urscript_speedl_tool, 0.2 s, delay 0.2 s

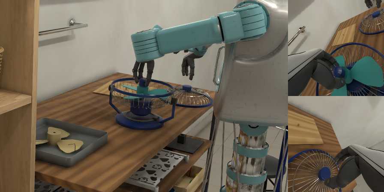R 254 522 2201, 0 100 0, -29 0 96, 60, tips 15 9 124, 21 84 125, 4 84 125. L 39 472 1822, 0 100 -1, 51 -1 -86, 40, tips 15 -19 124, 21 -75 125, 4 -75 126. Base. Camera 642, 2 28 96, 100 -9 0

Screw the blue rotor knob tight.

speedl(in_tool([0.000, 0.000, 0.000, 0.00, 0.00, 0.00]), a=5) # right
rq_move(96) # right
set_thumb([0.000, 0.000, 0.000]) # right
set_index([0.000, 0.000, 0.000]) # right
set_middle([0.000, 0.000, 0.000]) # right
speedl(in_tool([0.000, -0.001, 0.002, -0.01, -0.03, -2.11]), a=5) # left
rq_move(148) # left
set_thumb([0.000, 0.000, 0.000]) # left
set_index([0.000, 0.000, 0.000]) # left
set_middle([0.000, 0.000, 0.000]) # left
set_base([0.000, 0.000, 0.00])
